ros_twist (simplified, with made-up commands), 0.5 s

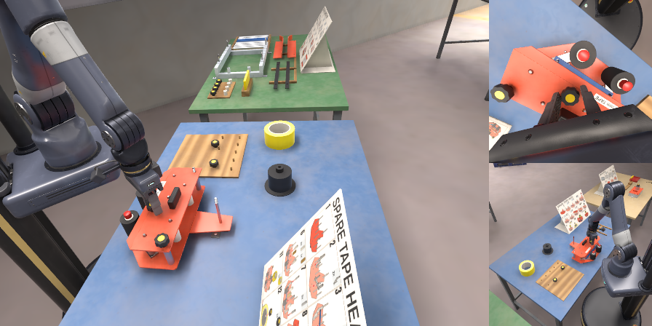R 197 -322 109, 0 -1 -100, -18 98 -1, 39. Base. Camera 159 -918 625, 38 70 -61, 84 -53 -9

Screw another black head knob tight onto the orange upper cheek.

twist: {linear: {x: 0.001, y: -0.001, z: -0.001}, angular: {x: 0.02, y: -0.01, z: 2.10}}
gripper: {position: 0.039}
cmd_vel: {linear: {x: 0.000, y: 0.000}, angular: {z: 0.000}}
